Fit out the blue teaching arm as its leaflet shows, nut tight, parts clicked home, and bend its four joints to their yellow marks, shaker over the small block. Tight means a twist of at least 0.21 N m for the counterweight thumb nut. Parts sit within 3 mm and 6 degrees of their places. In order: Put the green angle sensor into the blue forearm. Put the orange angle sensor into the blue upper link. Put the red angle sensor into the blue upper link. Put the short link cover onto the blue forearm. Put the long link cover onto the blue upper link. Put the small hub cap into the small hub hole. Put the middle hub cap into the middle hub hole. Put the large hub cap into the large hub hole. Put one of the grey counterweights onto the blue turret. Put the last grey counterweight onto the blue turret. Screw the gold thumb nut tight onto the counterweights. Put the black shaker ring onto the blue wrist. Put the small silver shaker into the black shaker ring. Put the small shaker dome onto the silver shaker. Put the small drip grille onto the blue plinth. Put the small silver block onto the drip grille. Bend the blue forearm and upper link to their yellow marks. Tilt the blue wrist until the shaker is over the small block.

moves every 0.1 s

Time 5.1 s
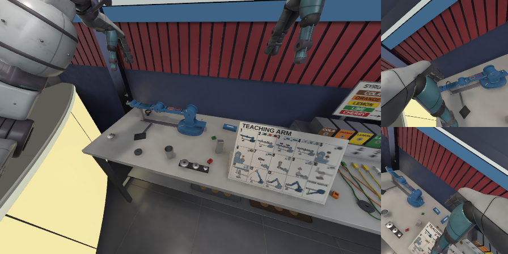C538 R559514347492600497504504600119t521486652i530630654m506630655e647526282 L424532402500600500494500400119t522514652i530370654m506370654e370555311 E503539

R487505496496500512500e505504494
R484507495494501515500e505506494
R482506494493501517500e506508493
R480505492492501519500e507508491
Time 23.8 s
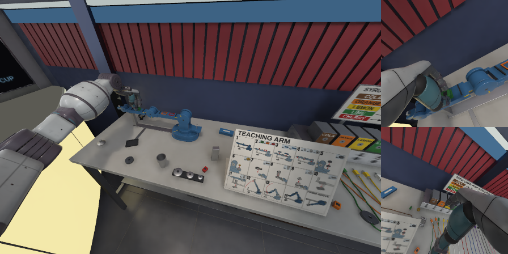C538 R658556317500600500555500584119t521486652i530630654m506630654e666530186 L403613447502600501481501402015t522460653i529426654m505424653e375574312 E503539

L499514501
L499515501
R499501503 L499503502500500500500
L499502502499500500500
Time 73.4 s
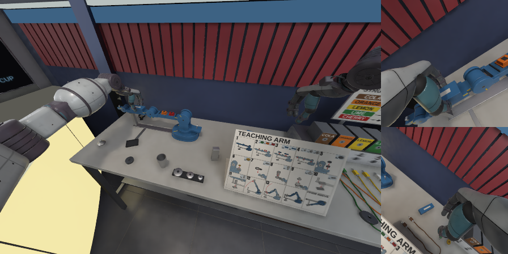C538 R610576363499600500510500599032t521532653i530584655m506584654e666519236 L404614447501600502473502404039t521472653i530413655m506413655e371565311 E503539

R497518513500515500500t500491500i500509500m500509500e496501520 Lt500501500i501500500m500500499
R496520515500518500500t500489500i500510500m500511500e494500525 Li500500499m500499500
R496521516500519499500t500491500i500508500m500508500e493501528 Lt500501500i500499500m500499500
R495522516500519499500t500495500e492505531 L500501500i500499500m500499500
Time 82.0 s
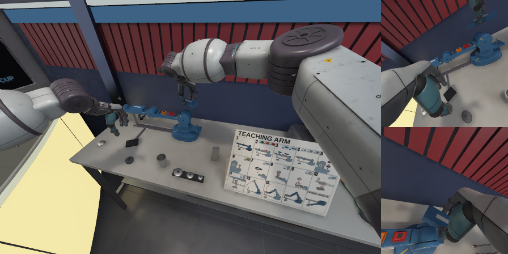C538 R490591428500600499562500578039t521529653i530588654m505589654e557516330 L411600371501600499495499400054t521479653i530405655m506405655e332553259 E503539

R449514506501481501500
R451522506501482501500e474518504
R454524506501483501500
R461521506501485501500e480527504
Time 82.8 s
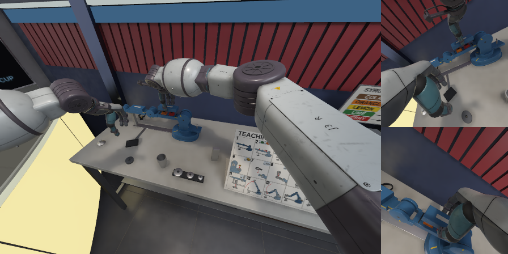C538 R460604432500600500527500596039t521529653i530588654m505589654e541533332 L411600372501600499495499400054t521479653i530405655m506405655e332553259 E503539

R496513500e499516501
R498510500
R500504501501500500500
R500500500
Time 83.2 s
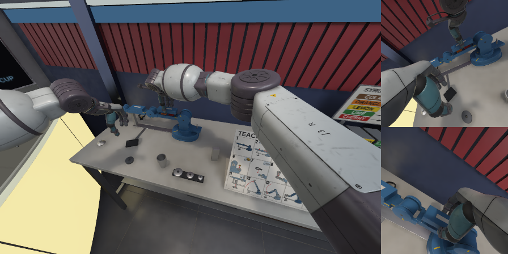C538 R459608432500600500526500597039t521529653i530588654m505589654e541538332 L411600372501600499495499400054t521479653i530405655m506405655e332553259 E503539

hold
hold
hold
R500501500
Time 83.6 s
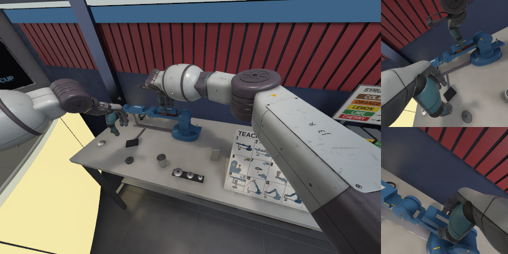C538 R459608432500600500526500597039t521529653i530588654m505589654e541537333 L411600372501600499495499400054t521479653i530405655m506405655e332553259 E503539

R500504500
R500506500501501500500e502509500
R500506500e502511500
R500506500e502510500
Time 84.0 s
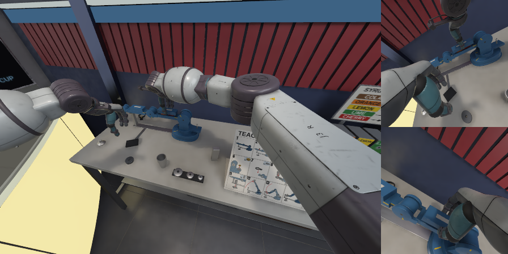C538 R459610432500600501527499596039t521529653i530588654m505589654e541540333 L411600371501600499495499400054t521479653i530405655m506405655e332553259 E503539

R500505501e501508500
R500507500e501509500
R500506500e501509499
R500505500e502510499
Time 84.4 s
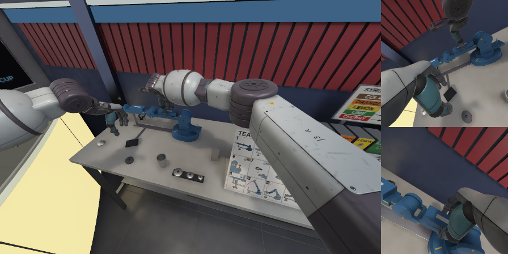C538 R459612432500600501527499596039t521529653i530588654m505589654e542544333 L411600372501600499495499400054t521479653i530405655m506405655e332553259 E503539

R500505500e501510499
R501506500e502511499
R500505500e501510499
R500507500e501512499
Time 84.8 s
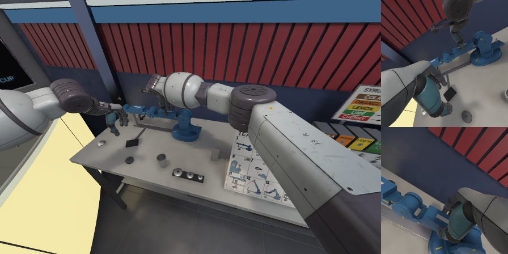C538 R459613432500600501527499596039t521529653i530588654m505589654e542548333 L411600372501600499495499400054t521479653i530405655m506405655e332553260 E503539

R500508500500500500500e501512499
R500509501e501512499
R500511501
R500512500
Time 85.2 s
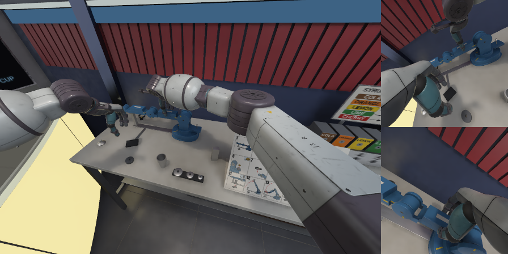C538 R459613433500600502527499596038t521529653i530588654m505589653e542551333 L411600372501600499495499400054t521479653i530405655m506405655e332553260 E503539

R500513501
R500514501
R500502502500500500500
R500501501
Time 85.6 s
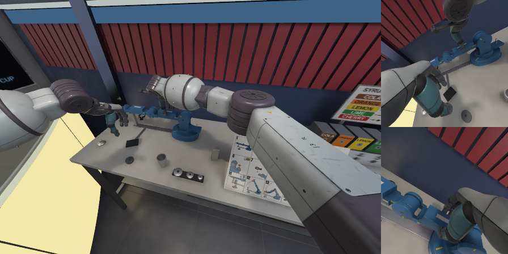C538 R459613432499600502527498596039t521529653i530588654m505589653e542551333 L411601372501600499495499400054t521479653i530405655m506405655e332553260 E503539

hold
L500500501
hold
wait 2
Lt500502500i499496501m500503499
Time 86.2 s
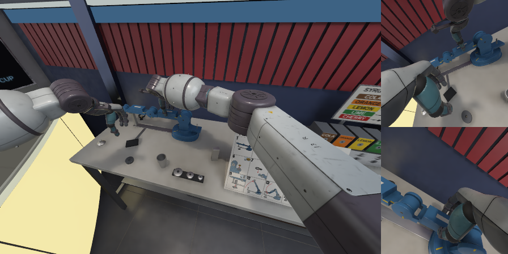C538 R459613432499600502527498596039t521529653i530587654m505589653e542551332 L411600372501600499495499400054t521479653i530405655m506405655e332553259 E503539

Lt500512501i497486502m500520488
Lt500524501i494479501m501532470
Lt501527499i493473497m502533450
Lt501522497i495480496m502519458
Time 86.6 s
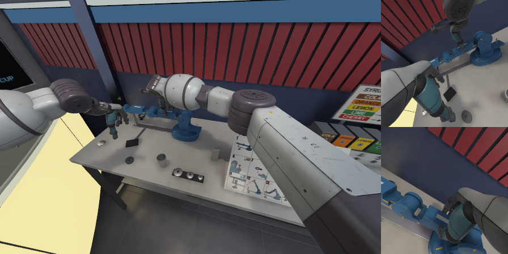C538 R459613432499600502527498596039t521529653i530587654m505589653e542551333 L411600372501600499495499400071t521502655i524382656m507439621e332553259 E503539

Lm501507473
Li499496499
Lm500500495
hold
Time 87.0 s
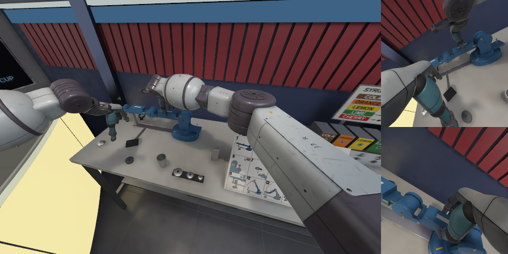C538 R459613432499600502527498596039t521529653i530587654m505589653e542551332 L411600372501600499495499400085t522514652i522370653m508446594e332553259 E503539

R500500501
hold
hold
hold
R500500500 L500500500
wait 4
R500501500t501510498i500494499m500498500 L513506495t500497501i500503501
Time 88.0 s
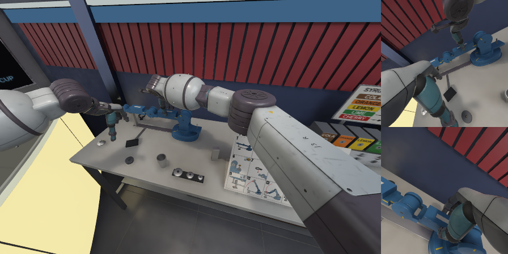C538 R459613432499600502527499596039t521529653i530587654m505589653e543551332 L411600371501600499495499400085t522514652i522370653m508446593e332553259 E503539

R500502500t500501500i500499500m500499500 L527513490t499494501i499506502
R500502500499500500500t500499500i500501500m500501500 L539520486500499500500t500491501i500509502
L544522484t500490501i500510501
Rt500499500i500501500m500501500 L548523482t500490500i500510500
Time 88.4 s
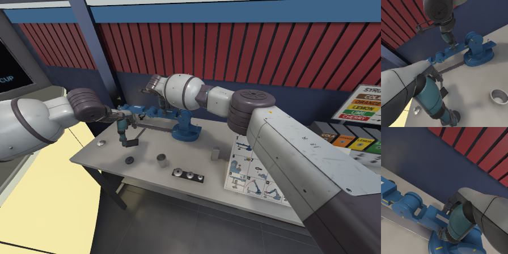C538 R459613432500600501527499596042t521527653i530589654m505590654e542551332 L425607366501600499496499400070t522504653i522381656m508446593e335558265 E503539

R500500500i500501500m500501500 L549523481t500490500i500507499e516519526
R502491499t500496500i500504500m500505500 L549523481500499500500t500490500i500506499e518519528
R505482497t500494500i500506500m500505500 L549524482t500491499i500508499e521521530
R511479495t500495500 L550524481t500490494i500509495e525524531
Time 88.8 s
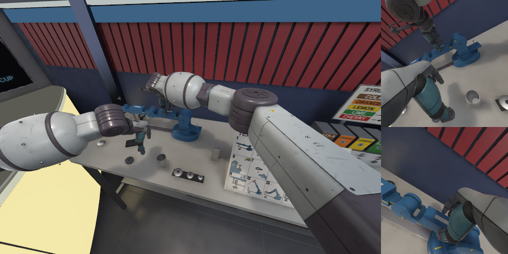C538 R460610431500600501527499596050t521523653i530593654m505594654e544549332 L445616358501600499497499400052t522491653i522392655m508446593e342566275 E503539

R517484492500501500500i499502500 L550524481500499501500t501490488i501510490e527527531
R524487489 L549524481t502490484i502509486e530528531
R530488485500501500500 L550523482t502493487i503509486e533529531
R540488480499502500500 L550524481t501493492i502509491e535531530
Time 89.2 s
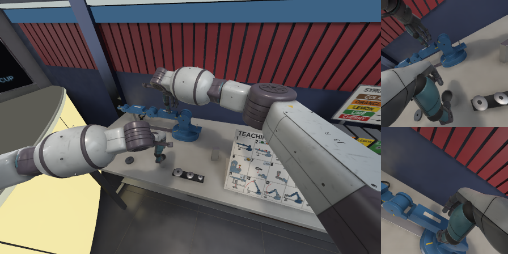C538 R469604427500600502528498596054t521521653i530595654m505596654e556546333 L465627350500600499498499400031t524478637i524407639m508446593e354578288 E503539

R546484477499502500500 L550523481500499500500t500493496i501503496e538531528
R550483475499502500500 L549523481t500497498i500502499e541530526
R550483475499502500500 L549523481i500503500e543530525
R550484475498502500500 L548523482i500503500e544530522
